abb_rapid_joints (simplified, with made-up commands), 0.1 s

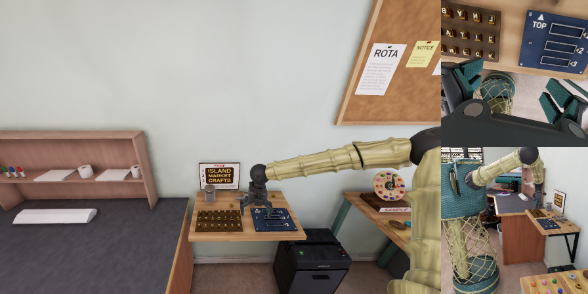R joints 132 57 34 122 -80 -64 -105, 606 -331 129, -1 0 -100, -40 -92 0, 112. Torso joints 716. Base. Camera 139 -26 728, 88 -24 -41, -26 -96 0
MoveAbsJ [132.1,57.0,33.7,122.0,-79.9,-63.6,-105.1], v10, fine, tool0;
g_MoveTo 111.9;
Set_torso [715.8];
Set_base [0.0,0.0,0.0];

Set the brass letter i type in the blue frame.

MoveAbsJ [129.5,50.9,37.4,121.5,-77.8,-61.8,-100.6], v400, fine, tool0;
Set_torso [714.3];
